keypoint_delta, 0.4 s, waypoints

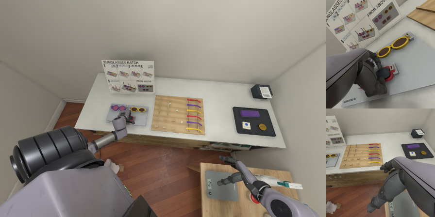R 268 583 -41, -57 82 -3, 44 34 83, 96, tips 15 -12 123, 26 105 124, 5 106 125, -16 106 122, -40 102 103. L -283 881 320, -3 100 -1, 11 0 -99, 14, tips 15 -26 108, 23 -65 110, 5 -45 64, -12 -43 57, -28 -40 52. Base. Head 46 65. Camera 1727, 0 91 42, 100 0 0

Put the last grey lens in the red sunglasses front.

R500500500t500500500i500500500r500500500 L501505501497499513501499485t501495499i500504498m500500500r500500500l500500499 B500500500
